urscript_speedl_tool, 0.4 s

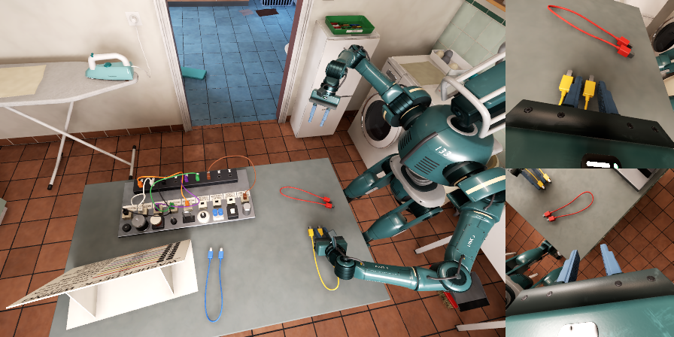R 312 707 741, -17 91 -39, -91 1 41, 40. L 340 952 353, -9 58 81, 99 0 11, 29. Base. Camera 968, 5 82 57, 100 -6 0

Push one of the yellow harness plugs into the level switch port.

speedl(in_tool([0.000, 0.000, 0.000, 0.00, 0.00, 0.00]), a=5) # right
rq_move(163) # right
speedl(in_tool([0.007, -0.001, -0.001, 0.00, 0.00, 0.00]), a=5) # left
rq_move(188) # left
set_base([0.000, 0.000, 0.000])
